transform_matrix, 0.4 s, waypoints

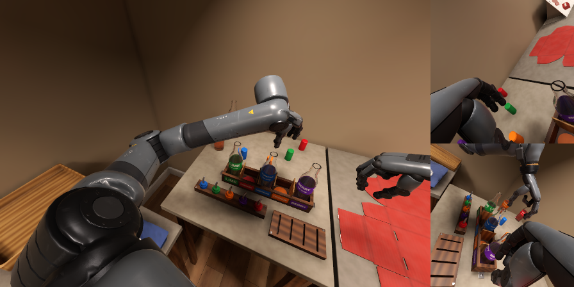R 556 -108 243, 1 6 -100, 26 96 6, 16, tips 17 31 124, 25 64 125, 6 63 125, -13 40 67. L 623 138 241, 6 -2 -100, -95 29 -6, 64, tips 17 -6 124, 27 -87 125, 6 -87 125, -13 -40 67. Base. Head 38 40. Camera 117 52 601, 60 47 -64, 61 -79 0
right matrix: -0.967 0.255 0.006 0.556 0.255 0.965 0.062 -0.108 0.010 0.061 -0.998 0.243; gripper: 0.016; thumb: 0.017 0.031 0.124; index: 0.025 0.064 0.125; middle: 0.006 0.063 0.125; ring: -0.013 0.040 0.067
left matrix: -0.294 -0.954 0.058 0.623 -0.956 0.294 -0.019 0.138 0.001 -0.061 -0.998 0.241; gripper: 0.064; thumb: 0.017 -0.006 0.124; index: 0.027 -0.087 0.125; middle: 0.006 -0.087 0.125; ring: -0.013 -0.040 0.067
base: 0.000 0.000 0.000
head: 0.660 0.699

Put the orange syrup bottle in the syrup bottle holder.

right matrix: -0.967 0.255 0.006 0.556 0.255 0.965 0.061 -0.108 0.009 0.061 -0.998 0.243; gripper: 0.017; index: 0.025 0.063 0.125
left matrix: -0.293 -0.954 0.057 0.642 -0.956 0.292 -0.017 0.279 0.000 -0.059 -0.998 0.251; thumb: 0.017 -0.007 0.124; index: 0.027 -0.088 0.125; ring: -0.013 -0.041 0.066
